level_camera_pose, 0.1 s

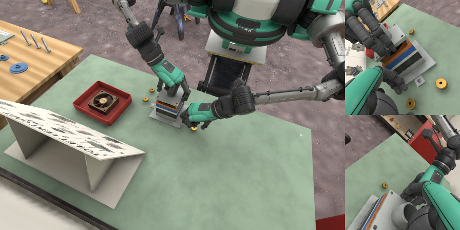R 31 487 461, 1 100 -5, 92 -2 -40, 79, tips 15 -2 125, 23 91 125, 7 92 125, -10 43 56, -22 42 51. L 121 558 381, -1 100 0, 92 0 -38, 41, tips 15 -18 125, 23 -74 125, 6 -75 126, -10 -40 66, -21 -39 59. Camera 1421, 5 80 60, 100 -7 0
R508622365501600495592498460079t500500500i500500500m500500500r500500500l500500500 L530640345499600500592500462041t500500500i500500500m500500500r500500500l500500500

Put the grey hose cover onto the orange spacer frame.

R508623365501600495592498460064t501518501i499488500m500493500l501500500
